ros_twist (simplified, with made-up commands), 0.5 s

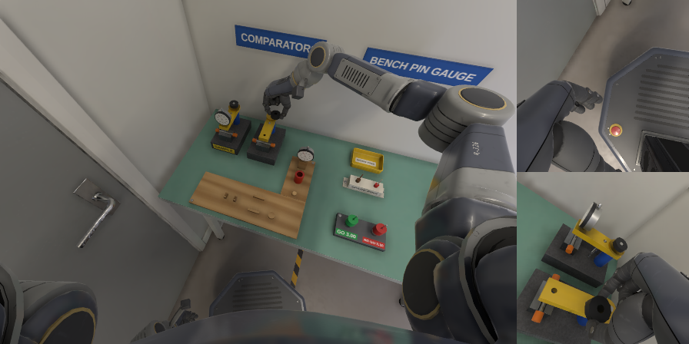R 633 -100 1021, 0 0 -100, 51 86 0, 17, tips 15 24 124, 15 66 125, 6 45 62, -10 43 56, -22 42 51. L 37 211 596, -38 -56 -74, -59 -47 66, 96, tips 15 12 123, 21 -106 124, 4 -106 125, -13 -107 122, -28 -104 102. Base. Head -4 58. Camera 101 -5 1513, 53 -4 -85, -7 -100 0

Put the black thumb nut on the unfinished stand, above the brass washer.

right_twist: {linear: {x: 0.076, y: 0.006, z: -0.021}, angular: {x: 0.00, y: 0.01, z: -0.01}}
right_gripper: {position: 0.002}
right_thumb: {thumb_x: 0.000, thumb_y: 0.000, thumb_z: 0.000}
right_index: {index_x: 0.000, index_y: 0.000, index_z: 0.000}
right_middle: {middle_x: 0.000, middle_y: 0.000, middle_z: 0.000}
right_ring: {ring_x: 0.000, ring_y: 0.000, ring_z: 0.000}
right_little: {little_x: 0.000, little_y: 0.000, little_z: 0.000}
left_twist: {linear: {x: 0.000, y: 0.001, z: 0.000}, angular: {x: 0.00, y: 0.00, z: 0.00}}
left_gripper: {position: 0.096}
left_thumb: {thumb_x: 0.000, thumb_y: 0.000, thumb_z: 0.000}
left_index: {index_x: 0.000, index_y: 0.000, index_z: 0.000}
left_middle: {middle_x: 0.000, middle_y: 0.000, middle_z: 0.000}
left_ring: {ring_x: 0.000, ring_y: 0.000, ring_z: 0.000}
left_little: {little_x: 0.000, little_y: 0.000, little_z: 0.000}
cmd_vel: {linear: {x: 0.000, y: 0.000}, angular: {z: 0.000}}
head: {pan: 0.00, tilt: 0.00}
